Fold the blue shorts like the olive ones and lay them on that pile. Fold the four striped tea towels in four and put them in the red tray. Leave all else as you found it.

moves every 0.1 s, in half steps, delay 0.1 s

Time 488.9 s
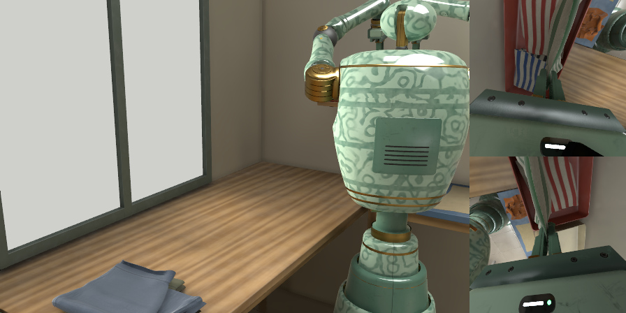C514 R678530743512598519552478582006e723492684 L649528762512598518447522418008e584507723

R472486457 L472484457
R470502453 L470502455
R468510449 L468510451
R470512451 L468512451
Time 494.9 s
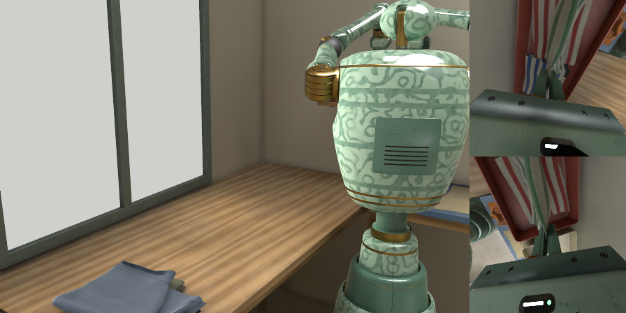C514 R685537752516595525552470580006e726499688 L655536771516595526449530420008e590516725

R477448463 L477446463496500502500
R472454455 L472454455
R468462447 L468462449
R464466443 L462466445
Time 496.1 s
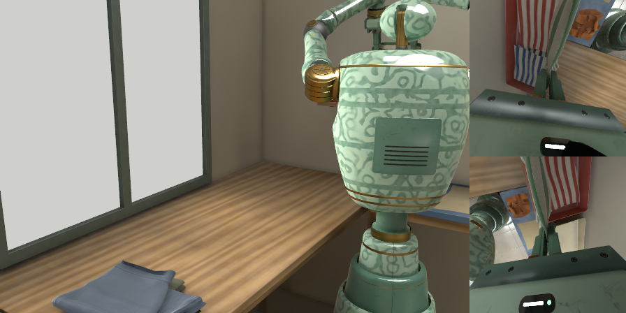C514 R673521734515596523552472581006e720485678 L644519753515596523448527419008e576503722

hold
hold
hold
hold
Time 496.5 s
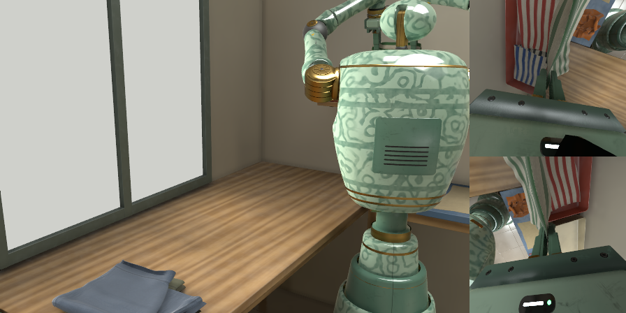C514 R673521734515596523552473581006e720485678 L644519753515596523448527419008e576503722

hold
hold
hold
hold
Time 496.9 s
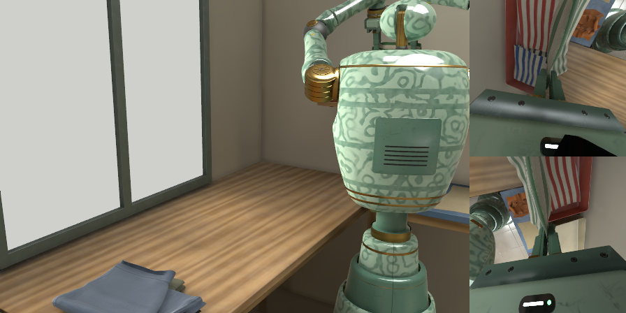C514 R673521734515596523552473581006e720485678 L644519753515596523448527419008e576503722

hold
hold
hold
B499501504
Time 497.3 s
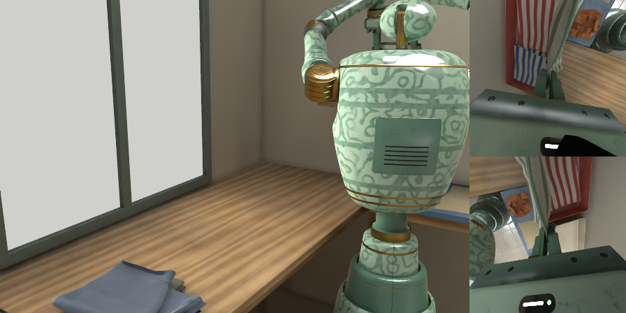C514 R673521734515596523552473581006e720485678 L644519753515596523448527419008e576503722

B496502514
B493504528
B489506542
B486508554
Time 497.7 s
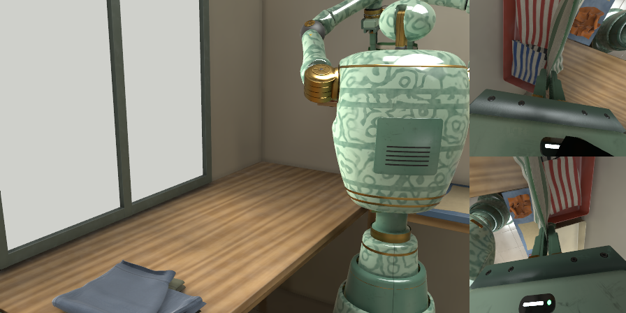C514 R668521735514596523548473583006e717485680 L638519753514596524452527417008e571503718

R496498498 B484509563
B482510570
B480510575
B480510577
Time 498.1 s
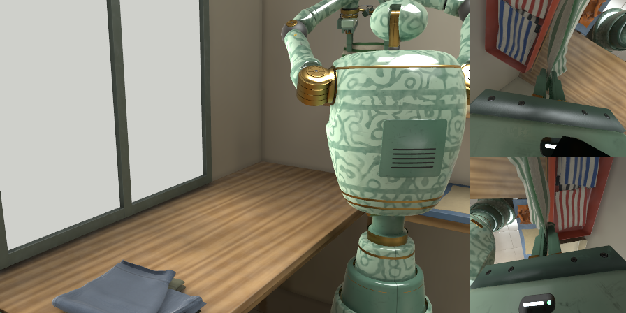C514 R644521734510596526533473590006e702485689 L611519746509596526467527410008e551503701

B481510576
B482510571
B483509564
B485508555
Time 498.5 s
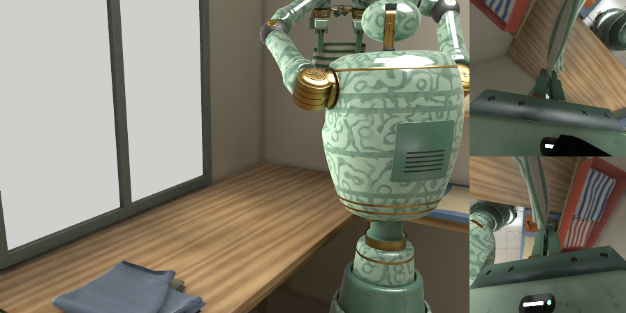C514 R615521728504596527512473595006e681485697 L580519732504596527488528405008e532503675

B489506543
B493504530
B496502515
B498502508
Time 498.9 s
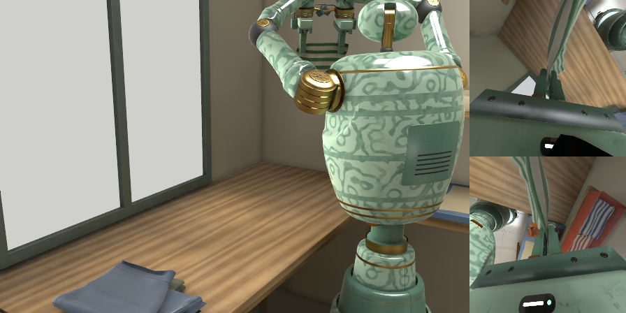C514 R598521720500596528499472596006e668485699 L563519720500596528501528404007e524503657

B498504514
B497507527
B495511541
B493514554
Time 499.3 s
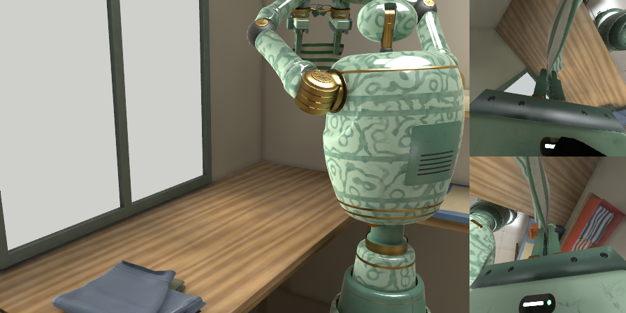C514 R593521718499596527495473596006e663485699 L558519716498596527505527404007e520503651

B491516564
B490518570
B490519574
B489520576
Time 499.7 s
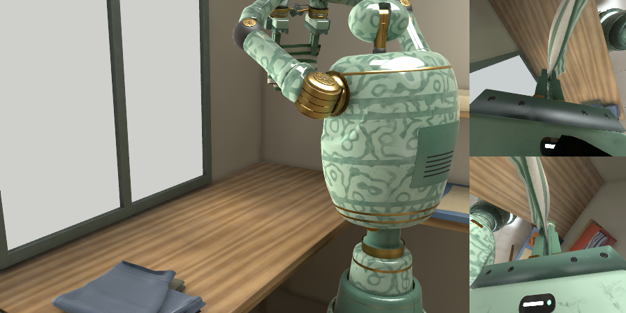C514 R568521706494596527478473594006e641485700 L534519698494596527522527406005e510503627

L500500498500500500490 B489519576
B490518571
B492517564
B493515555
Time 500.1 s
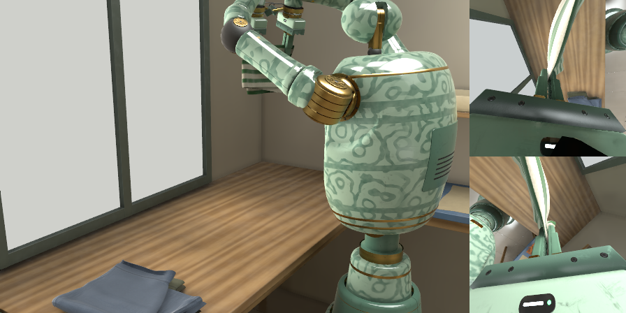C514 R543521685489596525458473586006e615485695 L511519669488596525542528413004e503503595

B494511544
B495508531
B498505517
hold
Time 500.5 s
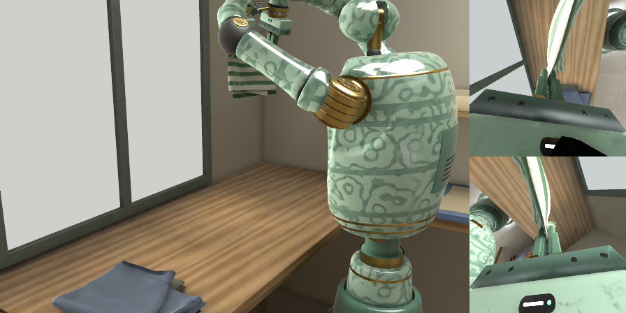C514 R529521669485596523447473580006e600485690 L500519650485596523553528420004e502503575

hold
hold
hold
hold
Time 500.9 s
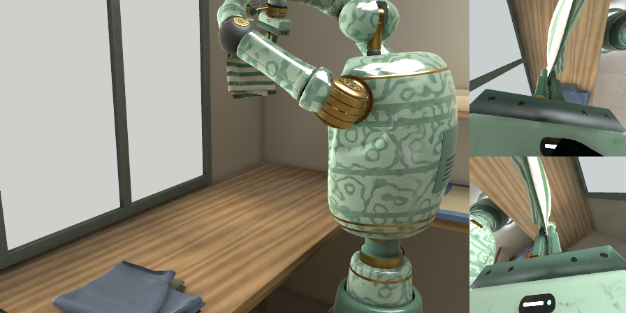C514 R528521669485596523446473580006e599485689 L499519649485596523554527420004e502503574

hold
hold
hold
hold
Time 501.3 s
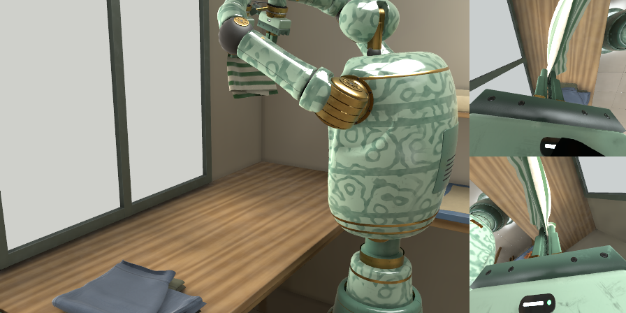C514 R528521668485596523446473579006e599485689 L499519649485596523554527420004e502503574

hold
hold
R500510500e498510502 L500510500e498510500
R498528502e496526504 L498528502e492528502
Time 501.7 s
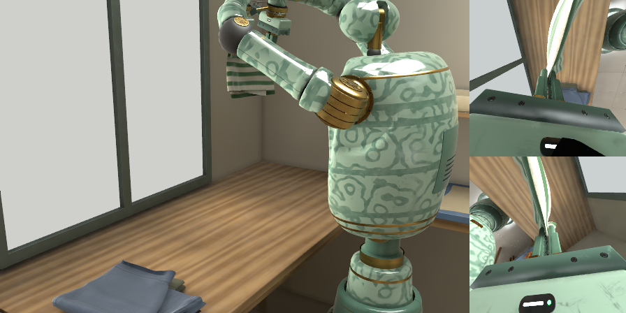C514 R529521668485596523446473579006e599485689 L500519649485596523554527420004e502503574

R498544502e494540508 L496546502e488542502
R498552502e492546512 L498552502500500498500e484548501
R500550500e492544512 L500550500e484546501
R502544498e494540508 L502544498e486542500
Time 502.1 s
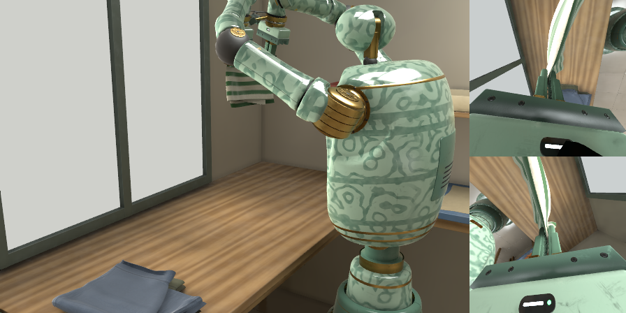C514 R528529669485596523446473580006e598492691 L499528649485596523554527420004e499511574

R504538498e496538506 L504538498e488538500
R504532498e498534502 L504532498e492532500
R504516500e508518494 L504516496e496520500
Re510502492 L504502496
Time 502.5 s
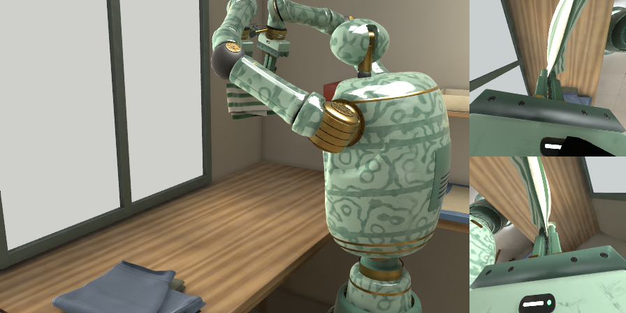C514 R528538669485596523446472580006e597501693 L499537649485596523554527420004e496519574

hold
L504498498500500502500
hold
hold
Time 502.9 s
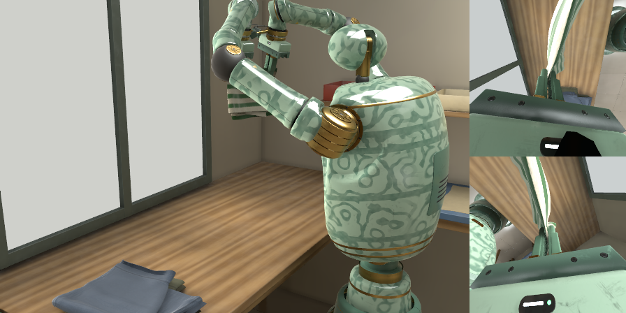C514 R529538668485596523446472579006e598501692 L500537649485596523554527420004e496520574

hold
hold
hold
hold
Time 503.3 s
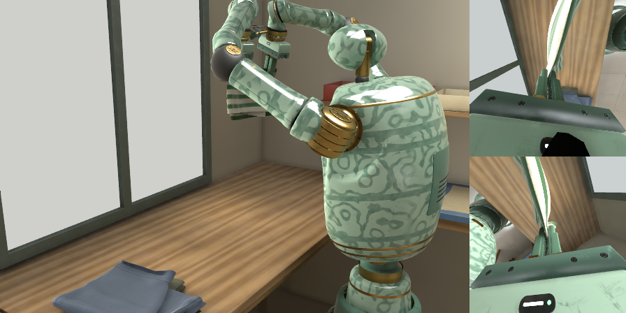C514 R529539669485596523446473579006e598501692 L500537649485596523554527420004e496520574

L500500500
hold
hold
hold
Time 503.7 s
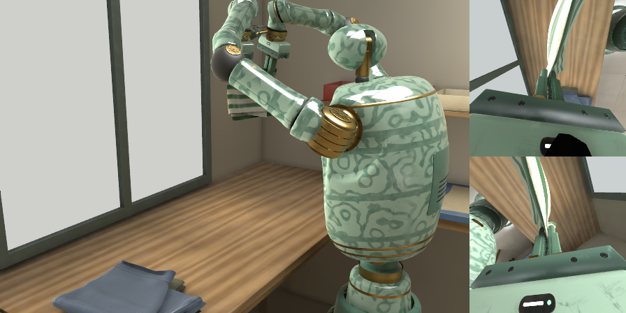C514 R528539669485596523446473579006e598501692 L500537649485596523554527420004e496520574

hold
hold
hold
hold
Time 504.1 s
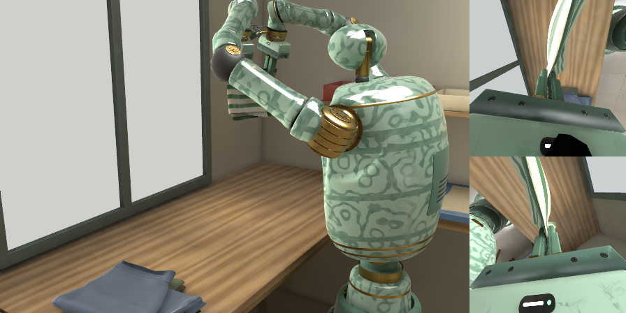C514 R528539669485596523446473579006e598501692 L500537649485596523554527420004e496520574

hold
hold
hold
hold
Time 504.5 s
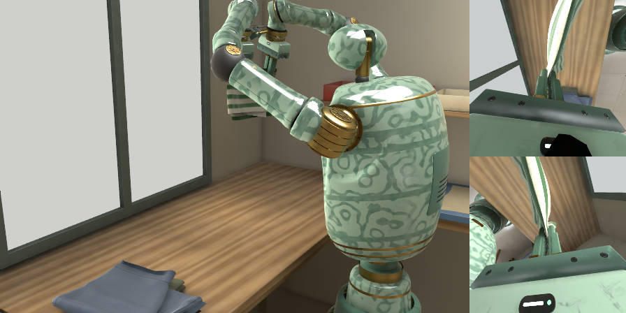C514 R528539669485596523446473579006e598501692 L500537649485596523554527420004e496520574

hold
hold
hold
R502538504496506500500 L500538510498504498500
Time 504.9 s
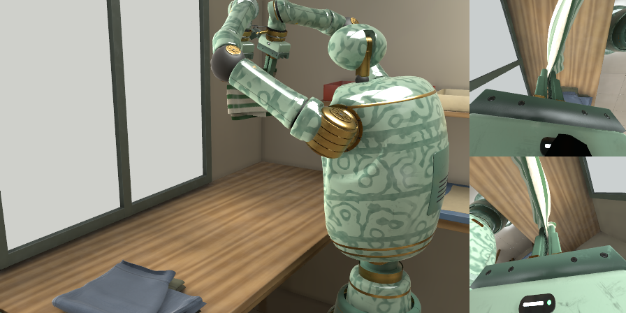C514 R528539669485596523446473579006e598501692 L500537649485596523554527420004e496520574

R502576510494510498500 L499578522494508496500
R501596516492512496500 L497598530492512496500
R503594516492512496500 L497594530492512496500
R504594512492512498500 L499594526492512498500
